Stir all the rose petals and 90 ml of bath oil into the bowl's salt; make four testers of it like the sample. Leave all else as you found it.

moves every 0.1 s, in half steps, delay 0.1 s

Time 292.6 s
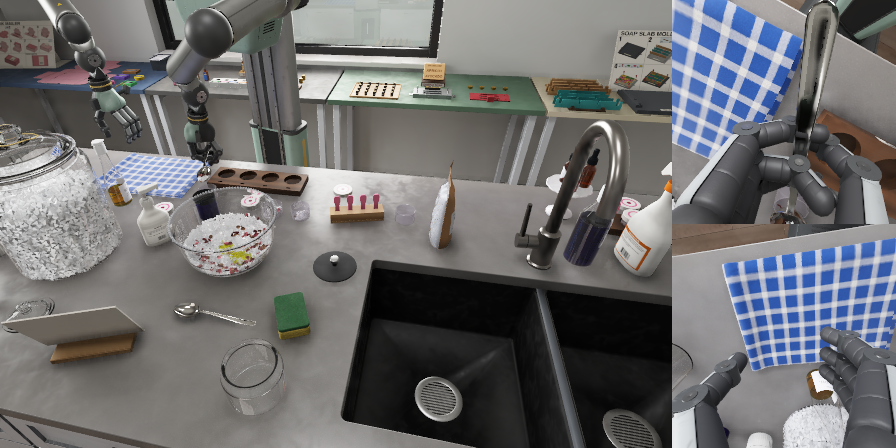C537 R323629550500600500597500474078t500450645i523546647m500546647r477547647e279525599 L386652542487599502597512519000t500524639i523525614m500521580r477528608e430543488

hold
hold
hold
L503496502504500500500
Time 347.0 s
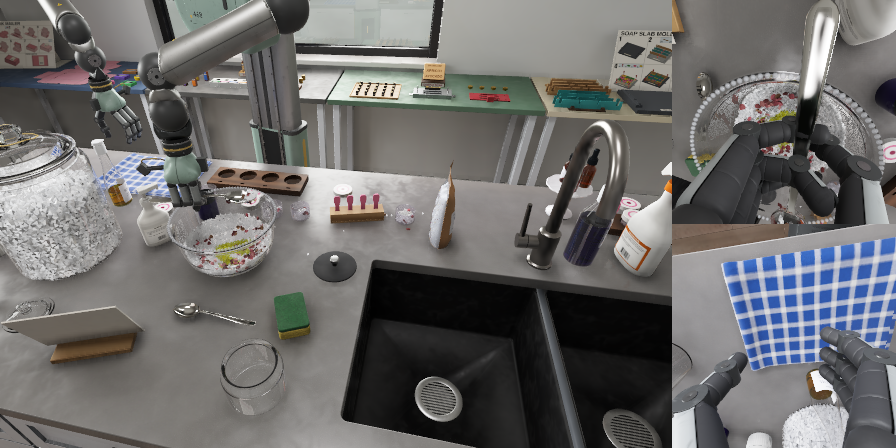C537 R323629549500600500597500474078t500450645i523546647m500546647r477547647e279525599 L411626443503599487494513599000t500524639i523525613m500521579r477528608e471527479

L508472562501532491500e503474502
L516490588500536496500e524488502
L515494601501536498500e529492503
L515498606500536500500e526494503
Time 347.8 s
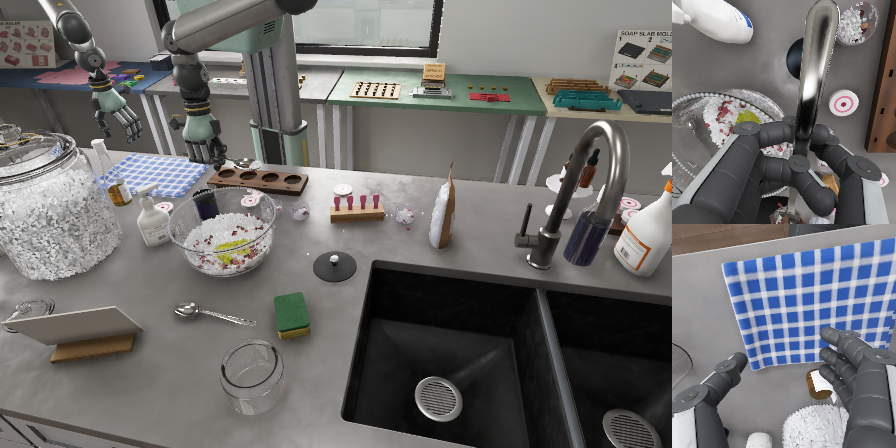C537 R323629549500600500597500474078t500450645i523546647m500546647r477547647e278525599 L416622483500599485546513588000t500524639i523525613m500521579r477528608e480521481

L530504603500536500500e504506500
L531520597503536499500e501518498
L528544583504532500500e498536496
Re500496496 L516574551506518506500e514568499
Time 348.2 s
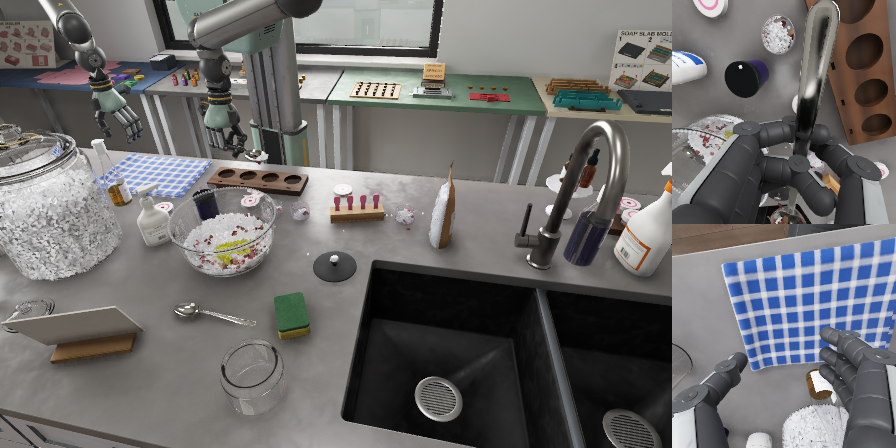C537 R323629550500600500597500474078t500450645i523546647m500546647r477547647e278525599 L422628504496599486568513572000t500524639i523525613m500521579r477528608e481526480

L504594521509506508500e533582503
L502598504509500508500e534574509
L503584499507500508500
L503558502
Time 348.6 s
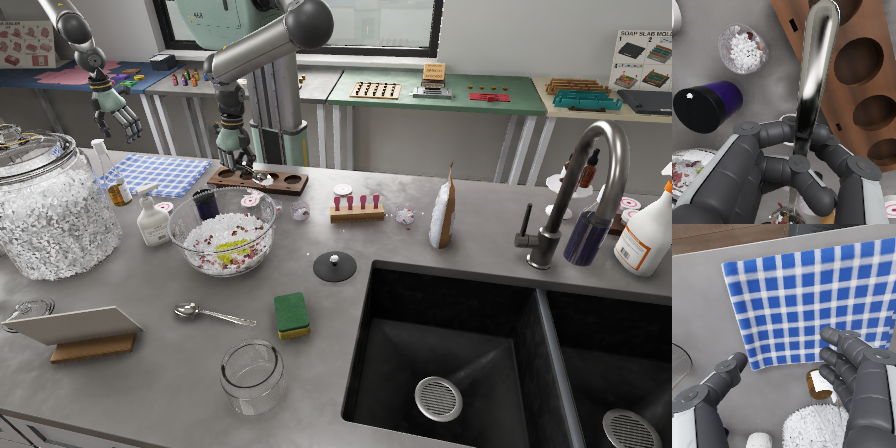C537 R323629549500600500597500474078t500450645i523546647m500546647r477547647e279525599 L422648506490599492569513571000t500524639i523525613m500521579r477528608e487541482

L502530504502500504500
L501510503
hold
L500498500
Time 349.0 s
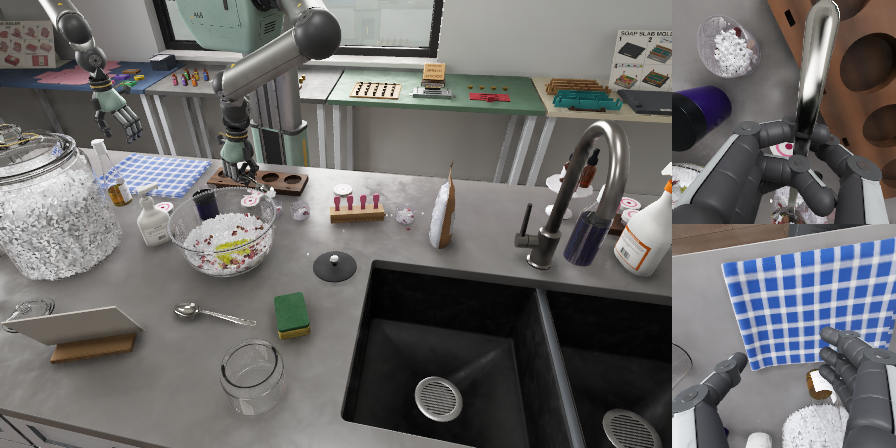C537 R323629550500600500597500474078t500450645i523546647m500546647r477547647e279525599 L423652506488599493569513571000t500524639i523525613m500521579r477528608e489544483

hold
hold
L500496504503498502500
L499492506508498507500
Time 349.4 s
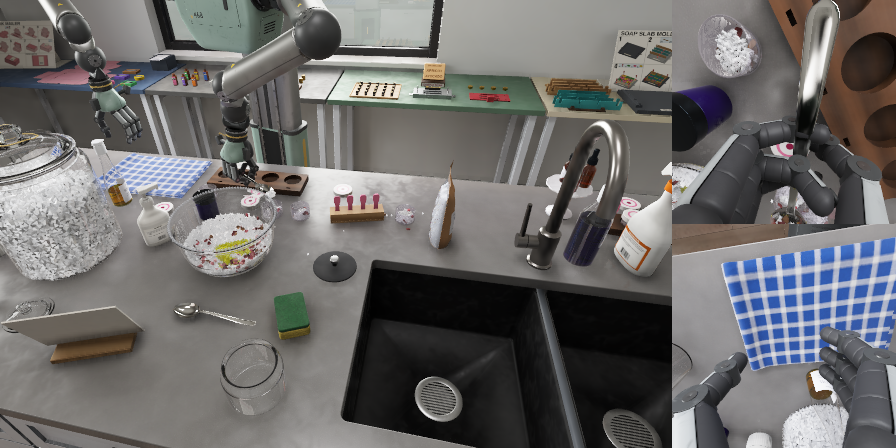C537 R323629549500600500597500474078t500450645i523546647m500546647r477547647e279525599 L422652506487599494568513572000t500524639i523525613m500521579r477528608e490544483

L498484508514500515500
L500478507521500519500
L501474505524500523500
L503470502524500526500
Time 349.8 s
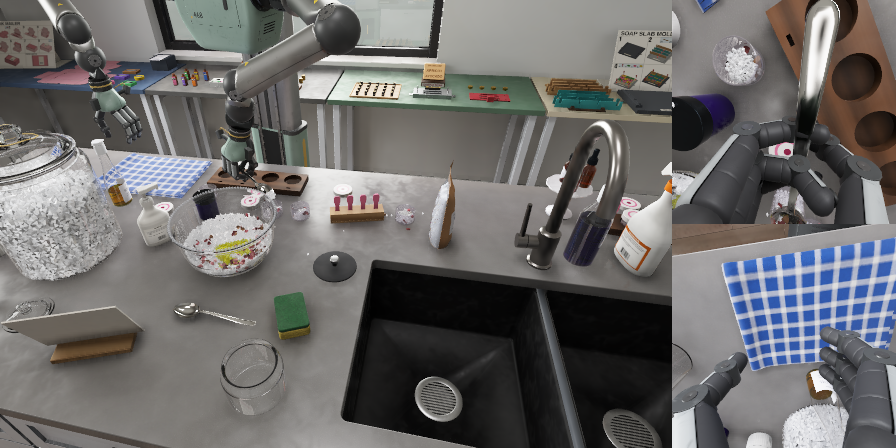C537 R323629550500600500597500474078t500450645i523546647m500546647r477547647e279525599 L421648508474596508566512574000t500524639i523525613m500521579r477528608e504543488

L505466499524500526500
L505464496525500524500
L507462495527500525500
L510460492526500527500
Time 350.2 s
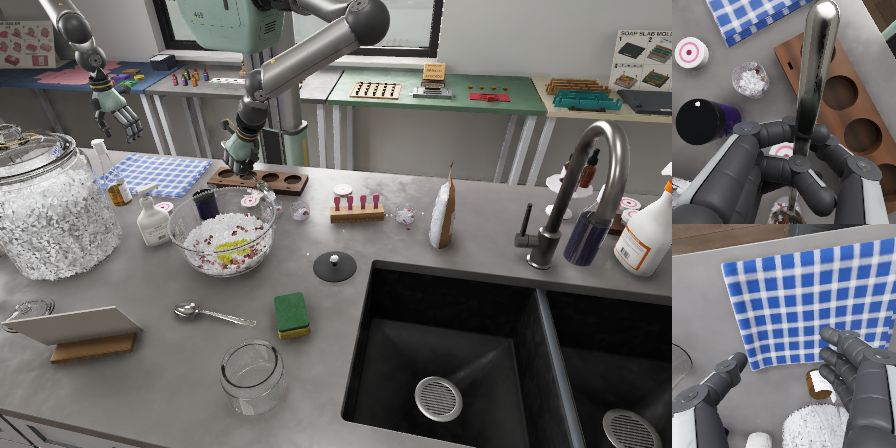C537 R323629549500600500597500474078t500450645i523546647m500546647r477547647e279525599 L422640507456586525564511576000t500524639i523525613m500521579r477528608e518540497

L513462489524500526500
L516464488525500524500
L517466487527500525500
L518468485527500525500
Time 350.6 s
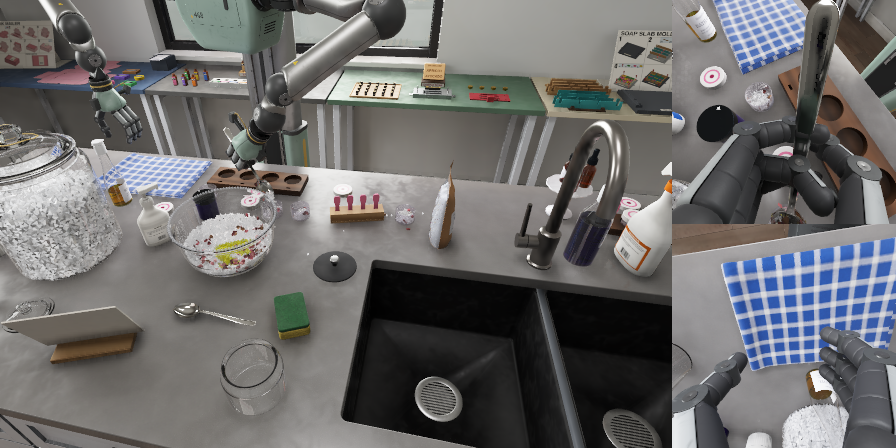C537 R324629550500600500597500474078t500450645i523546647m500546647r477547647e279525599 L425631504440569540562509578000t500524639i523525613m500521579r477528608e526539503

L517470482525498524500
L520470482525498524500e503498502
L524472479526500527500
L523474476526500527500
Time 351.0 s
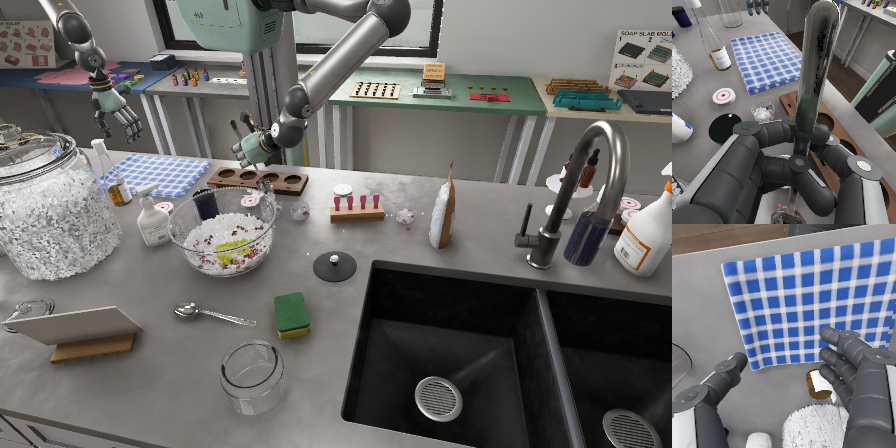C537 R324629549500600500597500474078t500450645i523546647m500546647r477547647e279525599 L430625499428547551560506580000t500524639i523525613m500521579r477528608e528540505

L524480479525500524500
L524482479522500522500
L515486486516500516500
L508492493510500511500
